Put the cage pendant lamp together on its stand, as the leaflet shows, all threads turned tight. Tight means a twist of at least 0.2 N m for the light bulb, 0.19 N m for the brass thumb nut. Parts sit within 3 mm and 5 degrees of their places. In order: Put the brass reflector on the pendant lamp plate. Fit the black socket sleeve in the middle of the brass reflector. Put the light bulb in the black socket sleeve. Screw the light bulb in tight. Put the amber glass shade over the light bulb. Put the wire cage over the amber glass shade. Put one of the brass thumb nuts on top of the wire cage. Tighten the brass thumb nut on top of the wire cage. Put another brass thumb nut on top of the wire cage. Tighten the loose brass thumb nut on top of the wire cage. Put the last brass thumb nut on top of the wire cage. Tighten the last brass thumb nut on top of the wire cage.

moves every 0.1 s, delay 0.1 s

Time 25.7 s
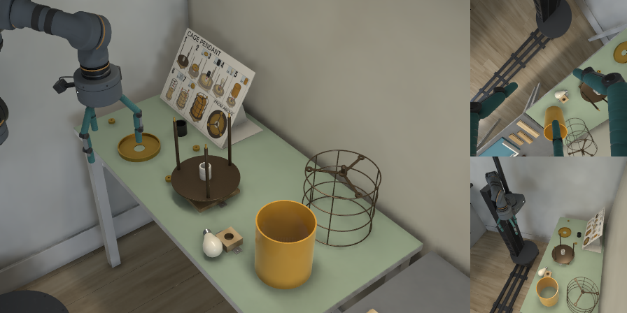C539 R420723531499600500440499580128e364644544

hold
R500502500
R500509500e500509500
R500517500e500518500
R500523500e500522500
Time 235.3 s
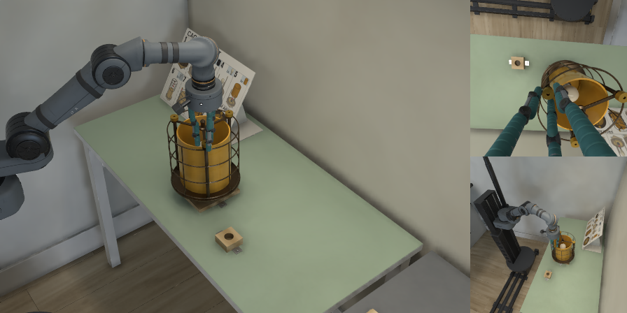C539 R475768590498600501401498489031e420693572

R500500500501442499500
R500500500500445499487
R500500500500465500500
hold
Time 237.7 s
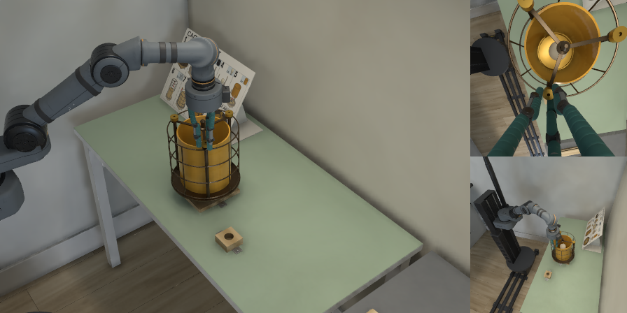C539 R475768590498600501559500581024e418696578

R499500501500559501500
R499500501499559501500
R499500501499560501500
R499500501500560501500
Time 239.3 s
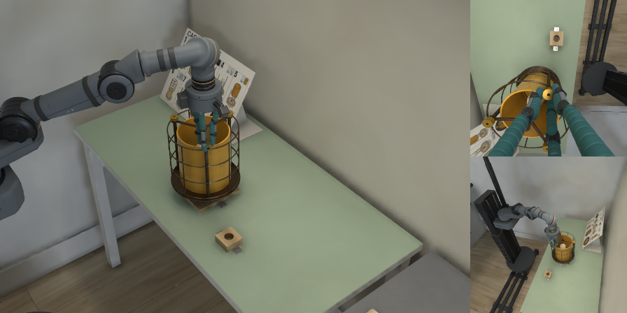C539 R475768590498600501484501401024e420710582

hold
R500500498500500500500
R500500498500496500500
R500500500500475500500
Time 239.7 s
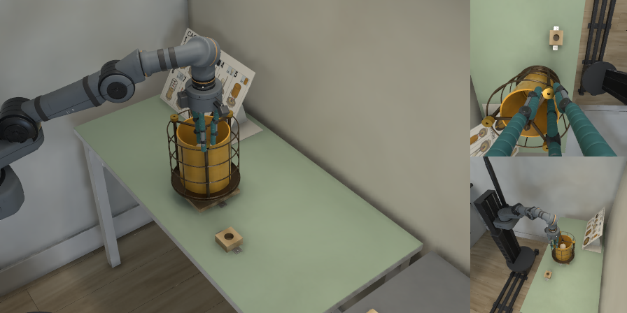C539 R474768591498600501485501401031e420710582

R500500500501453499500
R501500500501443499500
R500499500501441499500
R500500500501442499500
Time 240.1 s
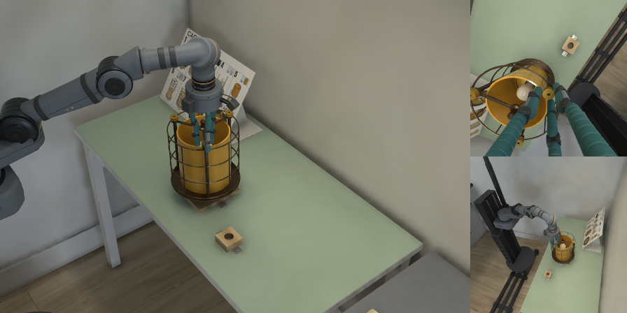C539 R474768591497600501552502414031e419704582

R500500499501442499500
R501499500501441499500
R501499500501441499500e500493497
R500500500501441499500
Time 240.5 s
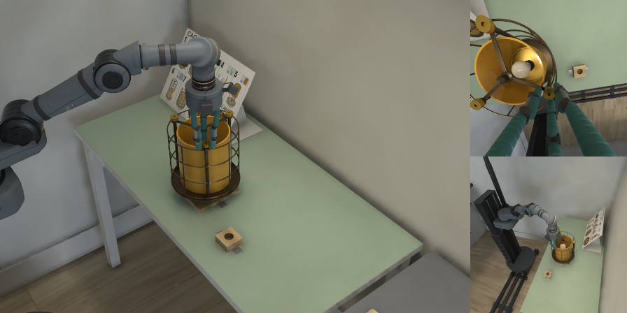C539 R475768590498600501599503485031e418700580

R500500500501441499500
R500500500501441499500
R500500500501441499500
R500500500501441499500
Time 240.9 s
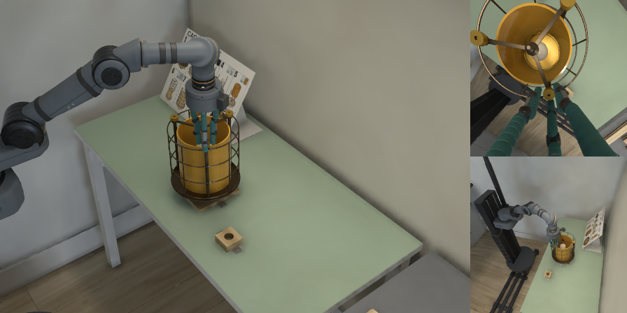C539 R474768590498600501566501575031e418696578

R500500500501442499500
R501500500501442499500
R500500500501441499500
R500500500501441500500
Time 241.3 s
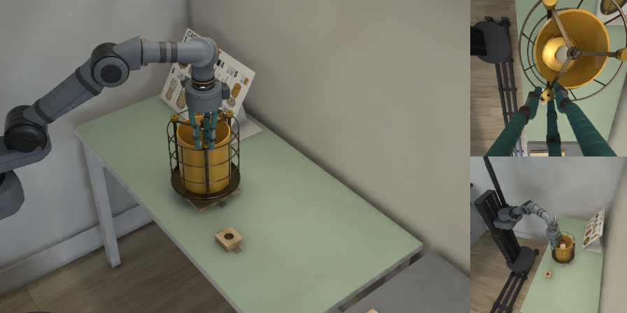C539 R475768591498600501495499600031e418693576

R500499500501441500500
R500500500501442499500
R500500500501441499500
R499500500501441499500
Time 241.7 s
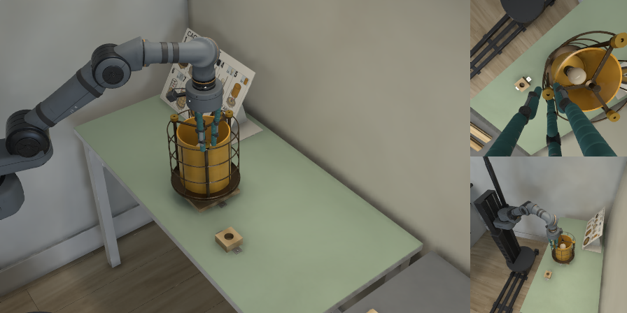C539 R475768591498600501419497559031e419693573

R500500500501441499500
R500500500501441499500
R500500500500441499500
R500500500500442499500
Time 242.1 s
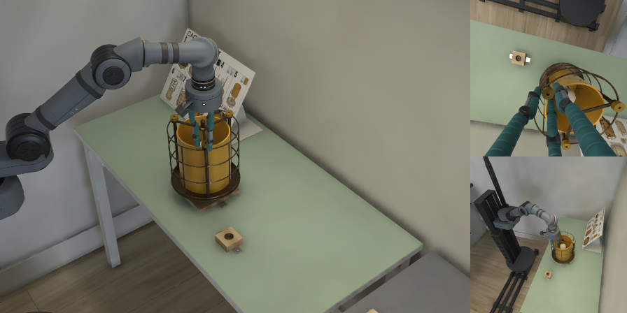C539 R474768590498600502403498475031e420693572

R500500500501445499487
R500500500501466500500
R500500500500488500500
hold
